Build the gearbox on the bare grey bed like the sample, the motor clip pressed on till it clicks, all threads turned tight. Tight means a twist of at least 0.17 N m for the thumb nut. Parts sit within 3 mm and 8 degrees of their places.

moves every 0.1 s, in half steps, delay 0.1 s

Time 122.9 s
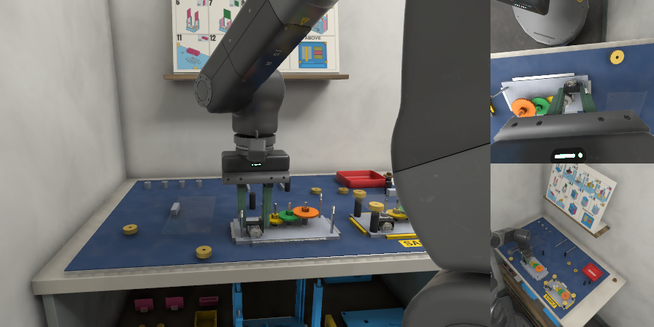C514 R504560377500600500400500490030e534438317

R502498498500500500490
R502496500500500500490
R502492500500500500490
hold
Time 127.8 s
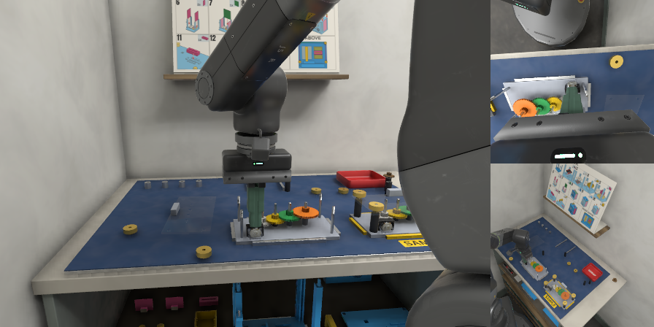C514 R505559376499600501401500487000e534437315

R500530498
R500518498
R500510498
R500506498
R500504498
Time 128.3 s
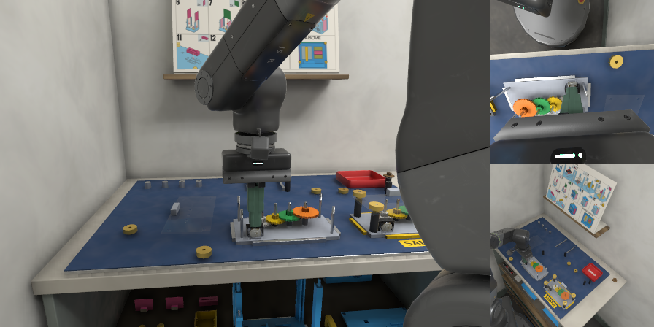C514 R505559376500600500401500487000e535438315

hold
hold
R502496488500504500500
R504488476500506500500
R505494466
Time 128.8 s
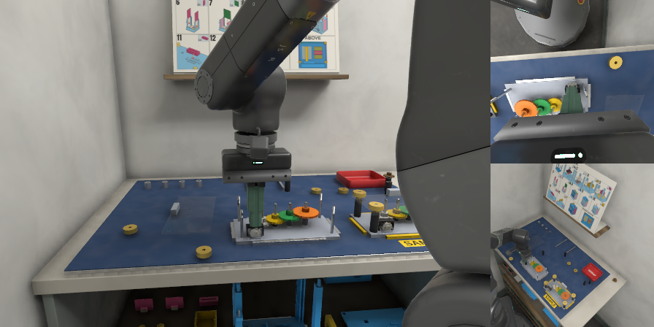C514 R505559374500600500401500489000e535437314

R505508464
R502520476
R501526492
R499520504
